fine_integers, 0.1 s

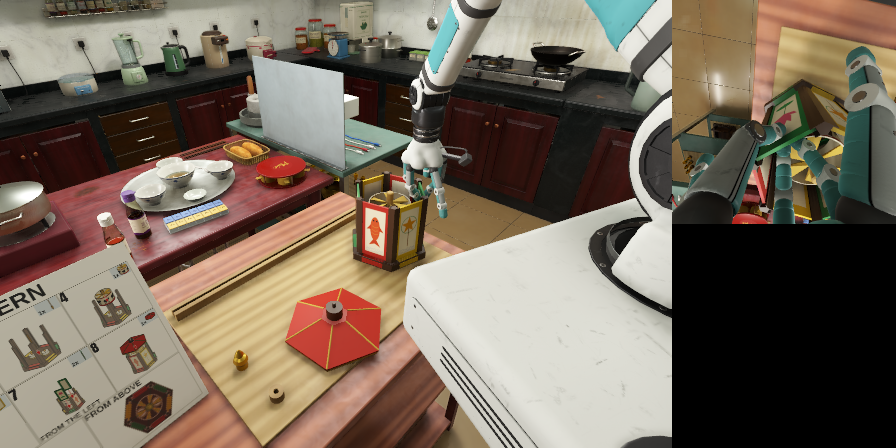R 632 -132 174, 1 -3 -100, 38 92 -3, 4, tips 0 -10 147, 100 -33 139, 7 8 147, -6 7 147, -99 -32 139. Base. Camera -47 360 642, 77 -29 -56, -38 -93 -3
63223,-13217,17445,6042,30657,-461,371,0,-961,14688,9979,-3260,13942,708,786,14681,-583,734,14741,-9911,-3235,13940,0,0,0

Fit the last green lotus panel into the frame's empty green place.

63214,-13171,17362,6040,30665,-466,485,0,-1080,14703,9966,-3267,13951,708,878,14677,-588,822,14749,-9916,-3245,13933,6,-3,0
